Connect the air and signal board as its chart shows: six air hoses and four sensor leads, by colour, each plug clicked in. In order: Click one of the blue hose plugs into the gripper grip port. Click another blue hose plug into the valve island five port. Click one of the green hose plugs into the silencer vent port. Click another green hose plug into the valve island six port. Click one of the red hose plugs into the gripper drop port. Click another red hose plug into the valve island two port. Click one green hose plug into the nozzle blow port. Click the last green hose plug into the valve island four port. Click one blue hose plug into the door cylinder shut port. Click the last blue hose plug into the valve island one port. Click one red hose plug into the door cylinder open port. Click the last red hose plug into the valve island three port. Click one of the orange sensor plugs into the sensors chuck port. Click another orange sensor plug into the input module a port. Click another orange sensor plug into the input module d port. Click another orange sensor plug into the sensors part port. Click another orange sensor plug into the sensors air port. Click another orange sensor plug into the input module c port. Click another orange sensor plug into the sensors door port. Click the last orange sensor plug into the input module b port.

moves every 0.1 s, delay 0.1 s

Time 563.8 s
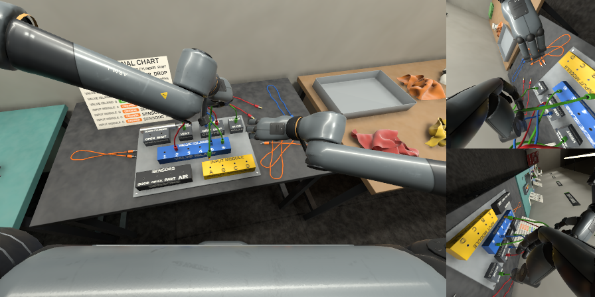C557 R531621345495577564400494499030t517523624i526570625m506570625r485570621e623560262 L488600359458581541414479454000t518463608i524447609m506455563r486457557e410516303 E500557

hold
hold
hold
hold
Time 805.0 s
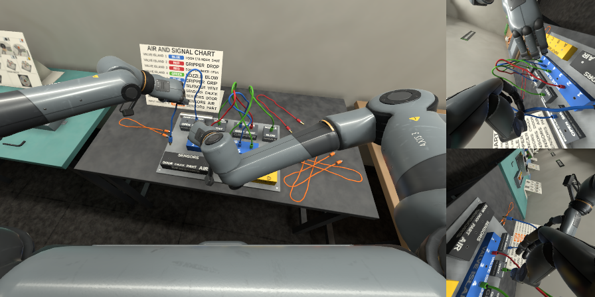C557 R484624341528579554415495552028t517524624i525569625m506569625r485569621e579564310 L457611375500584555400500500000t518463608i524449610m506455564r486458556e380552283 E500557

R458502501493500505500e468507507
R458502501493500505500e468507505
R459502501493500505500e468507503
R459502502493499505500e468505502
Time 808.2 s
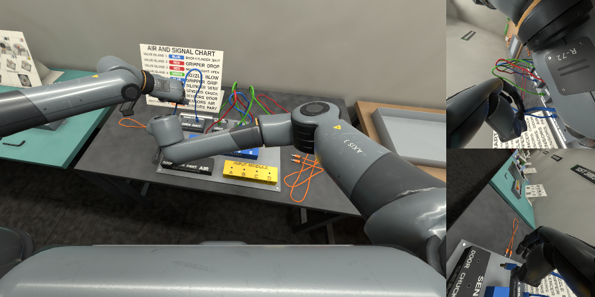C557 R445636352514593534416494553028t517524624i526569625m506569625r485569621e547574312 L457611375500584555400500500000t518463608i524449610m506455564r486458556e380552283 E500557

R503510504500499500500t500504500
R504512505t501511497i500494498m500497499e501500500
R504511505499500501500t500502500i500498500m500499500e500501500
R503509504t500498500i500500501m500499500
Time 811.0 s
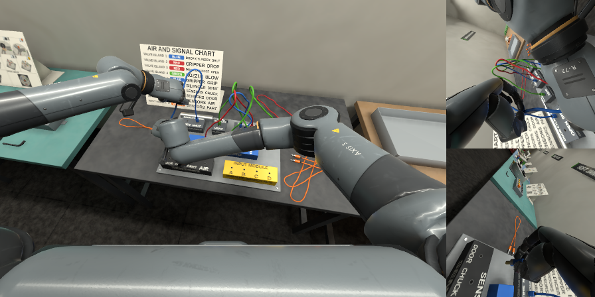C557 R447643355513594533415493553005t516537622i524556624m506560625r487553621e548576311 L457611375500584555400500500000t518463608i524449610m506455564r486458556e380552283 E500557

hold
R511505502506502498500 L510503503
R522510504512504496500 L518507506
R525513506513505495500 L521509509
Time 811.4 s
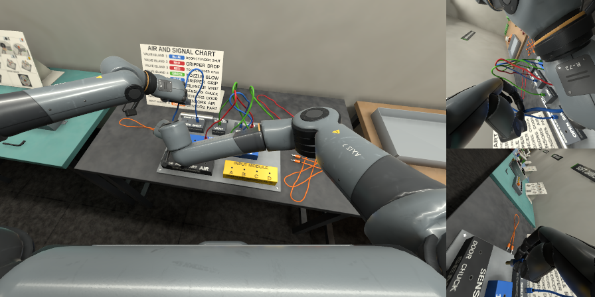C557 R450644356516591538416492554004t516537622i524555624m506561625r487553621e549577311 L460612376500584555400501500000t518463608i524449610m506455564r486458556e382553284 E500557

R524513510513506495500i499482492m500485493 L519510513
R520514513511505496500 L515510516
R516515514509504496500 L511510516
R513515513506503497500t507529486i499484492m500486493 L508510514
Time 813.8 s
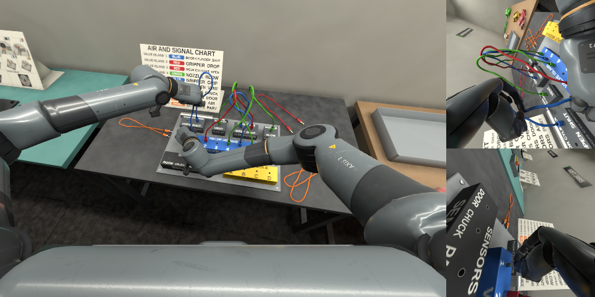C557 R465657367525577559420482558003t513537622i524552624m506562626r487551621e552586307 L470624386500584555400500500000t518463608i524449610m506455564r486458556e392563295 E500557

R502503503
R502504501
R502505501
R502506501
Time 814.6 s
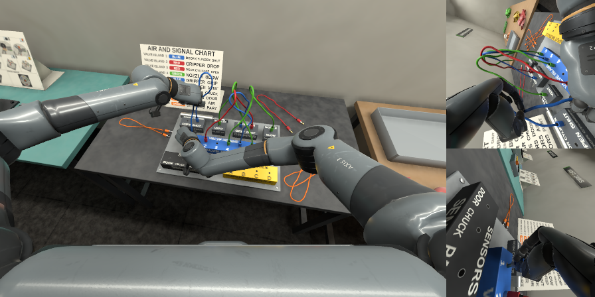C557 R465658367525576560420481558002t512539622i524551624m506563627r487549620e552586307 L470624386500584555400500500000t518463608i524449610m506455564r486458556e392563296 E500557

hold
R503501501500498505500
R504497499500496510500e518499500
R504497495501496512500e520501498
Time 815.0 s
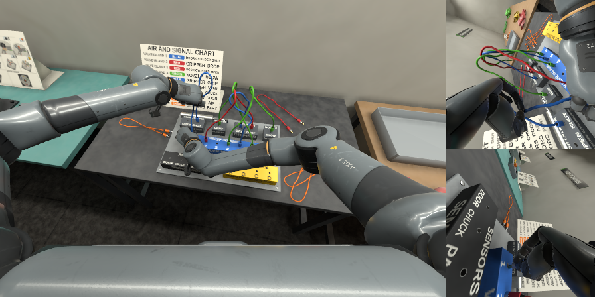C557 R465658366520577560420477556000t512540622i523543622m506564628r487549620e554587307 L470624386500584555400500500000t518463608i524449610m506455564r486458556e392563295 E500557

R502499492501496512500e517505496
R501501493501498508500
R500502497
R499503501
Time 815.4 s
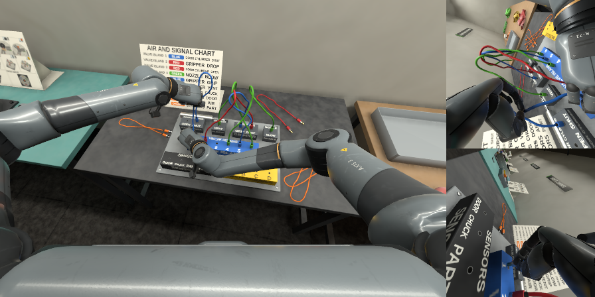C557 R465657364507578562422466552000t512541622i523543621m506564628r487549620e560588305 L470624386500584554400500500000t518463609i524449610m506455564r486458556e391563295 E500557

R499503503
R500503503
R500503503
R500503503
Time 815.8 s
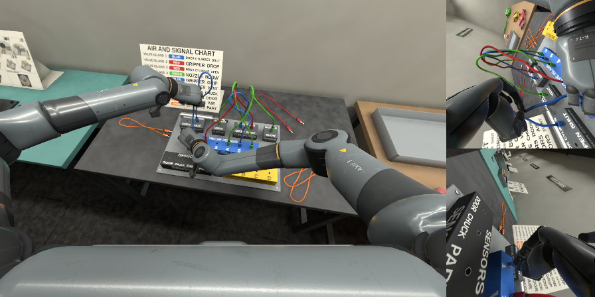C557 R465658365507578562422466552000t512541622i523543621m506564628r487550620e560588305 L470624386500584555400500500000t518463609i524449610m506455564r486458556e392563295 E500557

R500503503
R499503505
R499504506
R501504503
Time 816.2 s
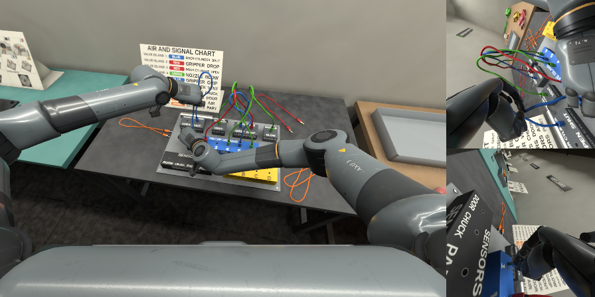C557 R465658367507578562422466552000t512541622i523543621m506565628r487549620e559588305 L470624386500584555400500500000t518463609i524449610m506455564r486458556e392563295 E500557

R503505499
R502506499
R501507500
hold
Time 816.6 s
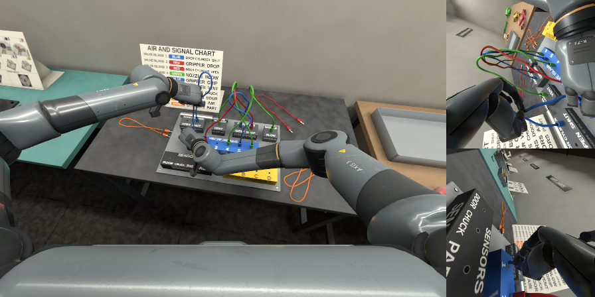C557 R465658367507578562422465552000t512542621i523543621m506565628r487549620e559589305 L470624386500584555400500500000t518463609i524449610m506455564r486458556e391563295 E500557

hold
hold
R500505500
R500504500t509528486i499491495m500483493r500500499
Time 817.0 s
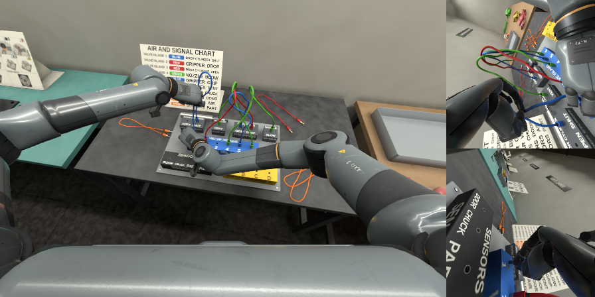C557 R465658367507578563422465552000t512542621i523543621m506565628r487549620e559589305 L470624386500584555400500500000t518463609i524449610m506455564r486458556e391563295 E500557

R500501500t507512495i500504500m500490495r499507501
R500500500t504492501i502521504m500501498r499515501
R500500501t503484502i502521503m500504498r499512501
R500499500499500499500t503484502m500502497r499510500
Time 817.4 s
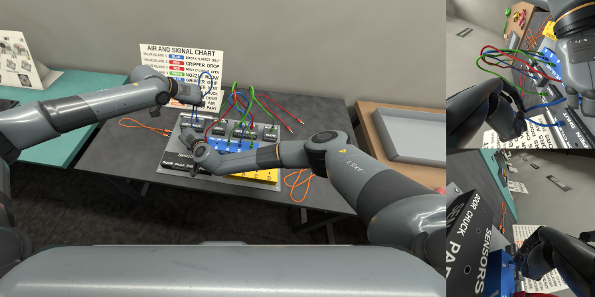C557 R465658366507578562422466552003t514540621i524551622m506568627r486559620e560589305 L470624386500584555400500500000t518463609i524449610m506455564r486458556e392563295 E500557

R500498500499500498500t502488502i501511501m500500498r499507500
R499496500497501496500t501496501i500504500
R497495500495503493500
R496494501494504491500e485486509
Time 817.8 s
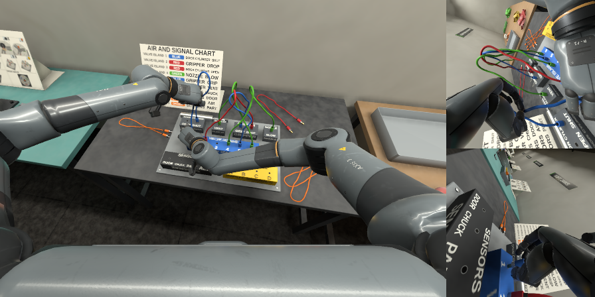C557 R465657366511580559421471554025t516526624i525567625m506568625r486567620e559587306 L470624386500584555400500500000t518463609i524449610m506455564r486458556e391563295 E500557

R496493501493505488500
R496493500493504488500
R496495498493503490500
R498496499496502494500
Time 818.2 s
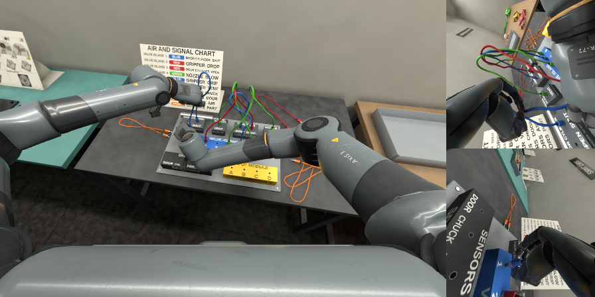C557 R464655366528582549421490561025t516526624i525567625m506567625r486568620e552582309 L470624386500584555400500500000t518463609i524449610m506455564r486458556e392563295 E500557

R500498500498501497500
hold
hold
hold
R500503503
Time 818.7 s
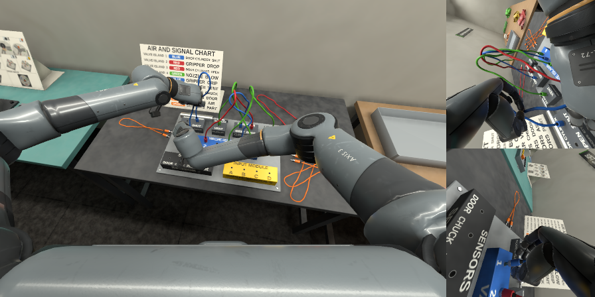C557 R464655366532583546422496562025t516526624i525567625m506567625r486568620e549580310 L470624386500584555400500500000t518463609i524449610m506455564r486458556e392563295 E500557

R501506506501501501500
R502507507
R501505505
R501502503
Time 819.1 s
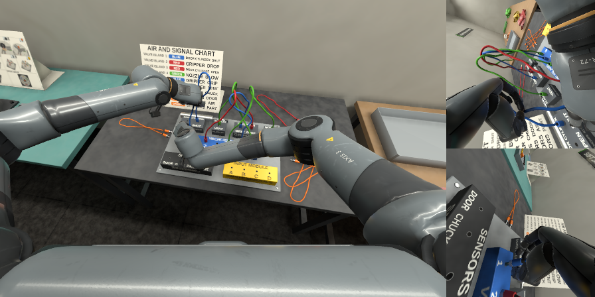C557 R465657368532583546422495563025t516526624i525567625m506567625r486568620e548581309 L470624386500584555400500500000t518463609i524449610m506455564r486458556e392563295 E500557

hold
hold
R500500500t500507500i500495500m500494500r500496500
hold
Rt500507500i500495500m500494500
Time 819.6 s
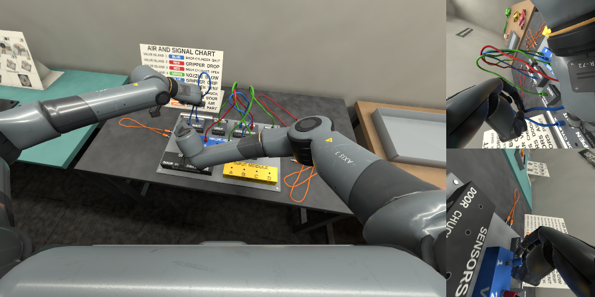C557 R465657369532583547422494563023t516527624i525566625m506566625r486567620e548582309 L470624386500584555400500500000t518463609i524449610m506455564r486458556e392563295 E500557

Rt500506500i499495500m500494500r500496500
Rt500505500i500495500m500494500r500496500
Rt500500499i499494500m500499500
Ri499494500m500500499r500496500
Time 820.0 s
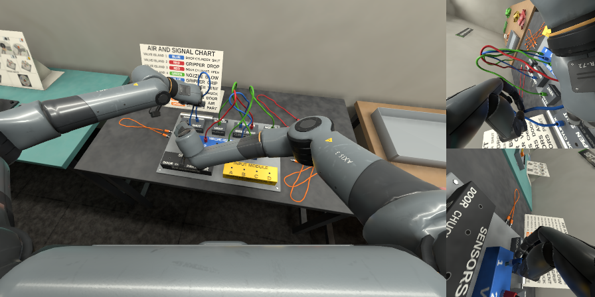C557 R465657369532583547422494563010t516533624i525560625m506560626r486562621e548582309 L470624386500584555400500500000t518463609i524449610m506455564r486458556e392563295 E500557

Rt501510497i500496498m500495498r501494500
Rt503525492i499490496m500491497r501491500
Rt504532488i499487494m500489496
Ri499486494
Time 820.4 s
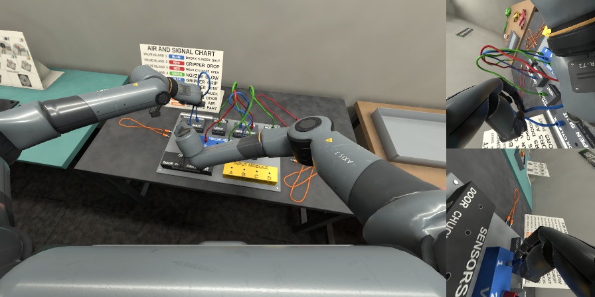C557 R465657369532583547422494563007t516534624i524557625m506559625r487556621e548582309 L470624386500584555400500500000t518463609i524449610m506455564r486458556e392563295 E500557

Rt504527488i499485493m500488494r500499500
Rt504527489
hold
hold
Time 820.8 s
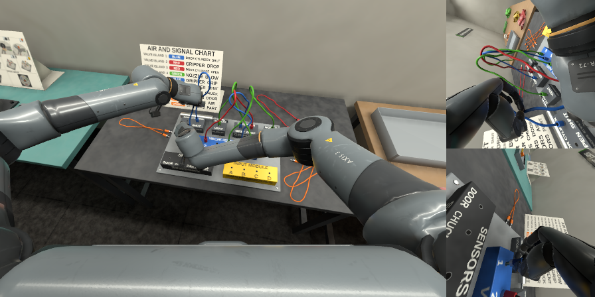C557 R465657368532583546422495563006t516536623i524557624m506560626r487552621e548582309 L470624386500584555400500500000t518463609i524449610m506455564r486458556e392563295 E500557

hold
hold
hold
hold
L500500500
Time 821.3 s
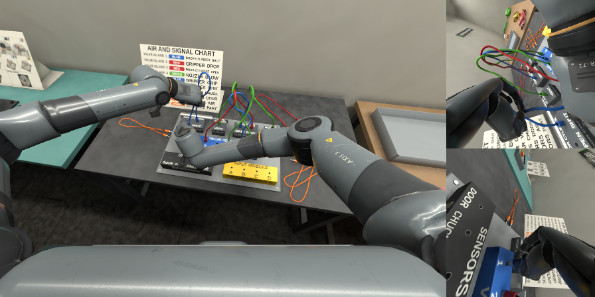C557 R465657369532583547422494563005t515537624i524556624m506560626r487552621e548582309 L470624386500584555400500500000t518463609i524449610m506455564r486458556e392563295 E500557

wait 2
Rt505522491i499488495m500486493r499507500
Rt506524490m500485493
Rr499507499
Ri499487494m500486493r499509500
Rr499510501
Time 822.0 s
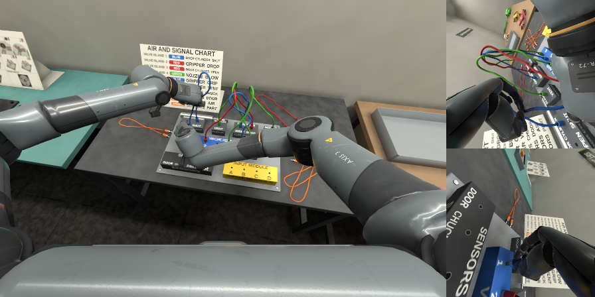C557 R465657369532583547422495563005t516536624i524556624m506560626r486558620e548582309 L470624386500584555400500500000t518463609i524449610m506455564r486458556e392563295 E500557

Rt504524489r499511501
Rr499511501
hold
hold
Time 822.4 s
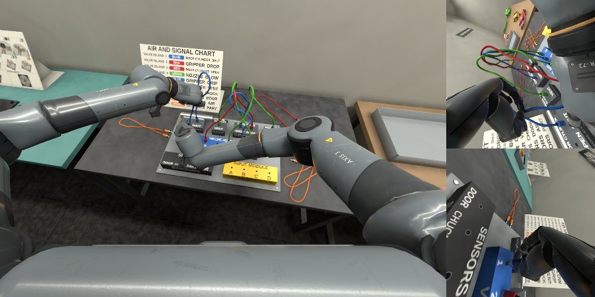C557 R465657369532583546422495563005t516536623i524556624m506559625r485571621e548582309 L470624386500584555400500500000t518463609i524449610m506455564r486458556e392563295 E500557

R503504498505497508500
R506508496508495515500
R506510497501497511500
R503508502495499505500
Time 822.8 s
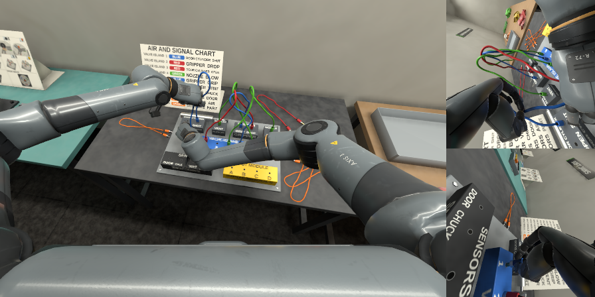C557 R466658368521582553422482559005t515536623i524556623m506560625r485575621e554585308 L470624386500584555400500500000t518463609i524449610m506455564r486458556e392563295 E500557

R502507502497499505500
R504507498502498507500
R504508495507498505500e508510493
R502509494509499500500
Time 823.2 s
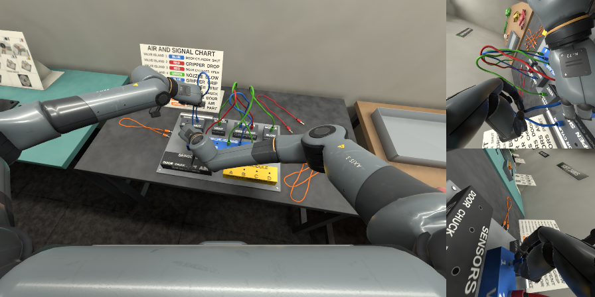C557 R467659368513584552422476558005t515536623i524556623m506560625r485575621e558587306 L470625386500584555400500500000t518463609i524449610m506455564r486458556e392563295 E500557

R498510496507501494500
R496510497502503490500
R496510500496503491500
R497510502491503494500
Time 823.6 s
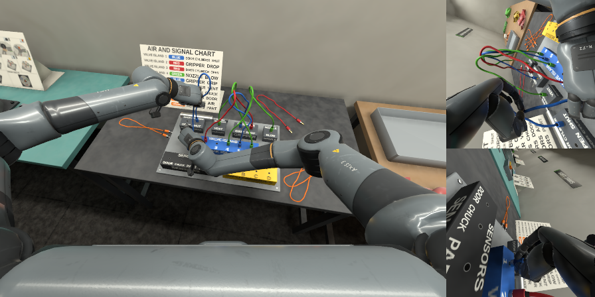C557 R466660368519577561421475556005t514537622i524555623m506561626r485575621e554589306 L469625386500584555400500500000t518463609i524449610m506455564r486458556e391564295 E500557

R501510502489501500500
R504510502490499505500
R506511501495498508500
R507513499500498509500
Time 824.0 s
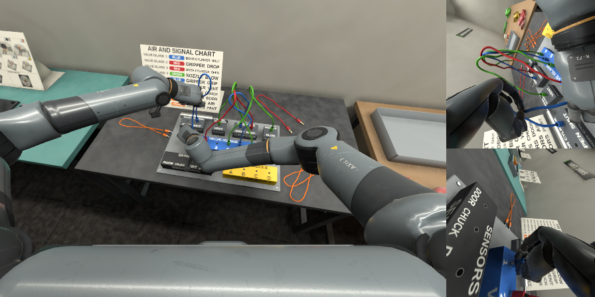C557 R465660369520584551422482559004t512537622i524554623m506561626r485575621e554587307 L470624386500584555400500500000t518463609i524449610m506455564r486458556e391564296 E500557

R504514497503499503500
R500514497503501496500
R499512498501501495500
R500508498
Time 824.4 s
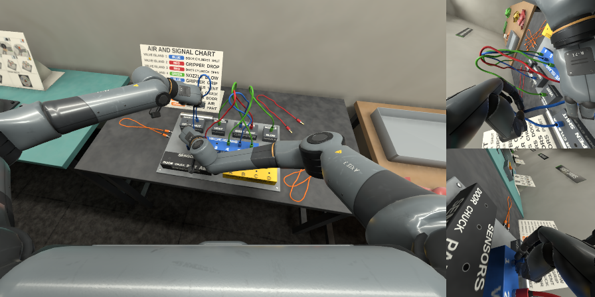C557 R466662368515582555422476558004t512537622i524555623m506562626r485575621e556590305 L469625386500584555400500500000t518463609i524448610m506455564r486458556e391564295 E500557

R500503499
R500497499499500500500
R500497499e501496503
hold
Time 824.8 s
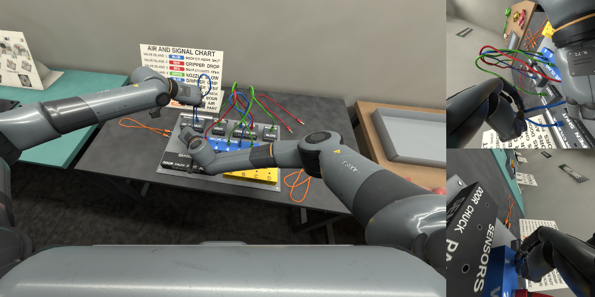C557 R466661367517582555421478558005t513537622i524555623m506562626r485575621e556589305 L470625386500584555400500500000t518463609i524448610m506455564r486458556e392564295 E500557

hold
hold
R499498499
L502498500
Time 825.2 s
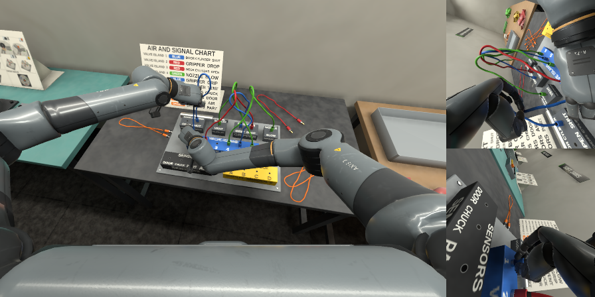C557 R466661367517582554421478558005t514537622i524555623m506561626r485575621e556588305 L470625386500584555400500500000t518463609i524448610m506455564r486458556e392563295 E500557

L507498497
L512499495
L515500494
L516500493
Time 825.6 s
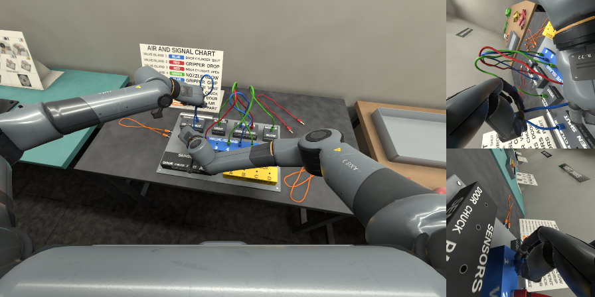C557 R466661367517582554421478558005t514537622i524555623m506561626r485575621e556588305 L472625385500584555400500500000t518463609i524449610m506455564r486458556e392564295 E500557

L516500493
L515500493
L512500494
L510499496
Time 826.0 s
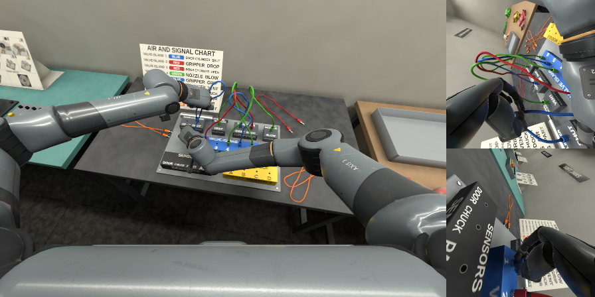C557 R466661367517582554422478558005t514537622i524554623m506561626r485575621e556588305 L478626382500584555400500500000t518463609i524449610m506455564r486458556e394567296 E500557

L506498498
hold
hold
hold
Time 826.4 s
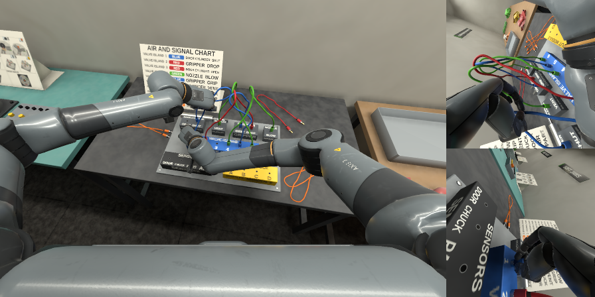C557 R466661368517582554422478558005t514536622i524554623m506561626r485575621e556588305 L481626382500584554400500499000t518463609i524449610m506455564r486458556e395568296 E500557

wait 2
R500499499t503512496i500494498m500492497r500503500 Lt500493496i499506495m500500501r500500501
R500500500t500499500i500499500m500499500r500501500 Lt500500498i500498498m500501505r500501504
R500499499i500501500m500501500 L501497499t500506499i501490499m500502508r500503507
Rt500499500i500502500m500502500r500501500 L501496499t499509499i501487499m500500506r500501506
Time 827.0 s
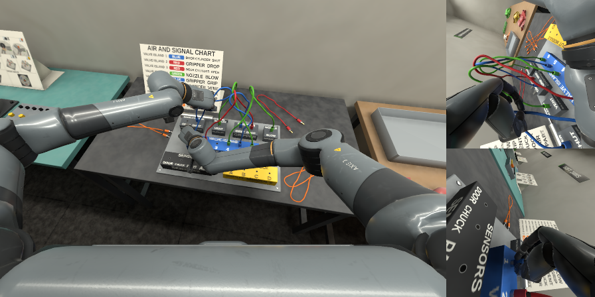C557 R466661368517582554421478558007t513534623i524554623m506561627r485576621e556588305 L481626382500584555400500500000t518463608i524448609m506456566r487458558e395568297 E500557

Rt501499500i500503500m500502499r500502500 L500495496m500499506r500500506
Rt500498500i500503500m500502499r500503500 L500491494t500505500m500499505r500500505
Rt502493500i501510501m500507498r500505500 L499486492
R500499499i501512501m500505499r500503500 L499481489
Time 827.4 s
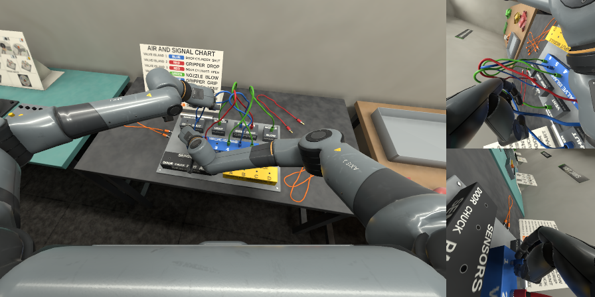C557 R466661368517582555421478558012t514533623i525558623m506564626r485578621e556588305 L481623380500584555400500500009t517472607i526436609m506456574r487460566e394567296 E500557

R499496496t503495500i501508501m500503499r500500499 L497478488
R498493493t502498501i500503501m500499500r500497500 L494478487499498500500e489483493
R496488488r500496500 L486480486497496500500e486481489
R495483483r500495500 L476482486495494500500e484484484
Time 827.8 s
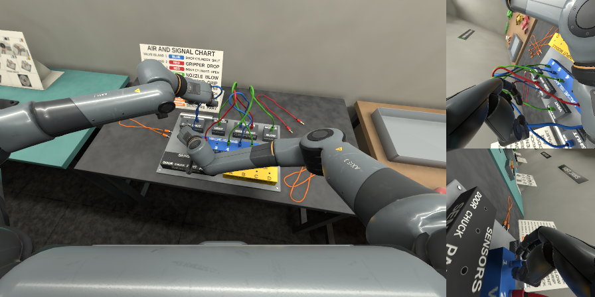C557 R465658365517582555421478558025t516527623i525567624m506568625r485579621e557588305 L479613374499584554400500498010t518472607i526435609m506456575r487460567e390561293 E500557

R496479478500501500500r500495500 L465485487493491500500e481483478
R499477474499503500500r500495500 L458486487492489499500e479478473
R507476473496507501500r500495500 L455487486492488499500e480475471
R518476473495511502500r500495500 L455487486492488499500
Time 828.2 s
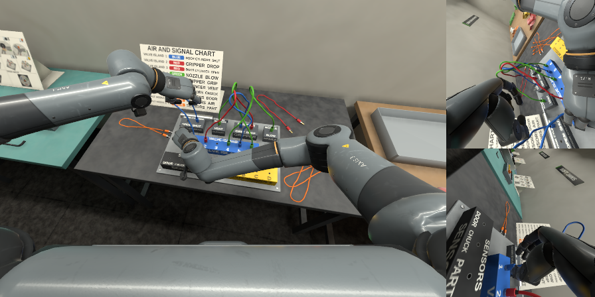C557 R465649355518583553423478561024t517527624i525567625m506567625r485573621e560585306 L463607368493589545401500483010t518472607i526435609m506456575r487460567e382553284 E500557

R530478474493514503500r500495500e523498497 L455487487491488498500
R539481477492516503500e528498494 L455487487491488498500
R544486482493515503500e532499491 L456489489492488498500
R547492486494514503500e536499488 L457492492493489497500
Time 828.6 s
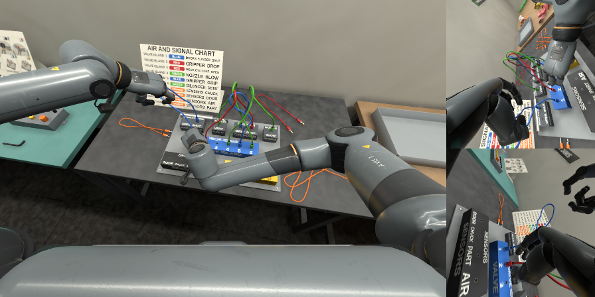C557 R478640344523589540439482577024t517527624i525567625m506567625r486568621e570585305 L443601362488594532406500466010t518472607i526435609m506456575r487460567e375542271 E500557

R549496491495512503500e539497485 L458495495494490497500
R551499495495510503500e542494482 L459499497494491498500
R553501496496510503500e542491479 L461502491494492498500
R553501496496510503500e541488477 L461503483495493498500
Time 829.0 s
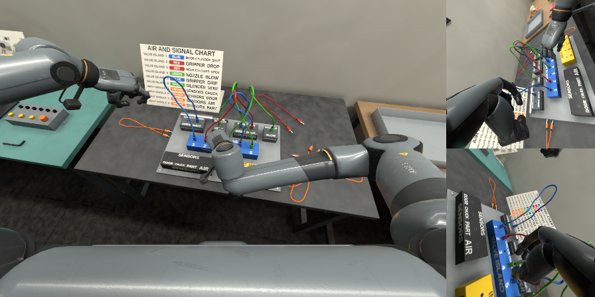C557 R500638340524593529453485587024t517527624i525567625m506567625r486567621e587583298 L425600359489597522412500452010t518472607i526435609m506456575r487460567e373535261 E500557

R552500495496509502500e540484475 L461503474496493498500
R552499494497509502500e538481473 L462502467496492498500
R552497495497509503500e537477470 L463502464495492497500
R552495496497508503500e534474468 L464503463495493497500
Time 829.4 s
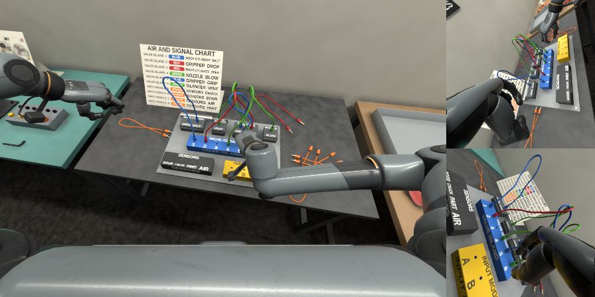C557 R523638337524595521466488593024t517527624i525567625m506567625r486567621e605577287 L408601347490598515418500442010t518472607i526435609m506456575r487460567e374526249 E500557

R551493498497508503500e531469468 L466503462495493497500
R551491499497508503500e527465467 L468503460495493497500
R551490499498508503500e522463466 L470502458496493497500
R552490498498508503500e518459465 L472502456496493497500
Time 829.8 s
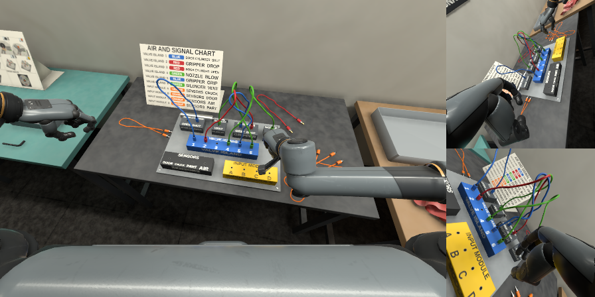C557 R545635336521597514478490597024t517527624i525567625m506567625r486567621e618563272 L393602330494600508425501434010t518472607i526435609m506456575r487460567e378516235 E500557

R552490497498508504500 L475502455495493497500e514490472
R551490498498508504500 L477501457495493497500e513497470
R550491501497508503500 L481501466496494497500e510500476
R550491505497509503500 L486501477497496498500
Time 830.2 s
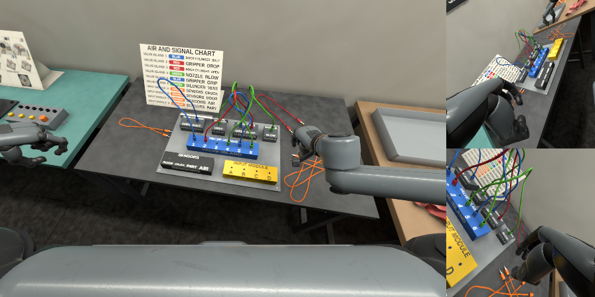C557 R567630335516598509491492599024t517527624i525567625m506567625r486567621e624545257 L383602311498600502433500426010t518472607i526435609m506456575r487460567e384512223 E500557

R548493514498510504500 L492502488498498499500
R546496522498510505500 L497501497
R544497529498510505500
R543497533499511505500
